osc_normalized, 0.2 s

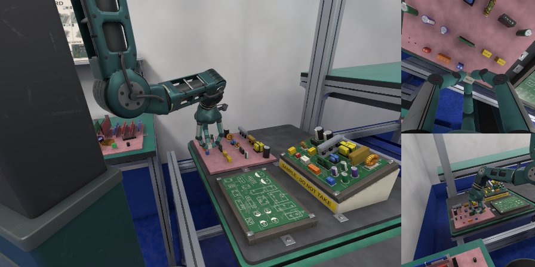R 374 -54 15, 0 0 -100, -80 -60 0, 14, tips 0 -14 152, 14 8 152, -14 8 152. Base. Camera -208 -304 334, 83 40 -40, 41 -91 -6

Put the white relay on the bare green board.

[-0.280, -0.236, 0.001, -0.003, 0.016, -0.001, 1.00, 0.000, 0.000, 0.000, 0.000, 0.000, 0.000, 0.000, 0.000, 0.000, 0.000, 0.000, 0.000]
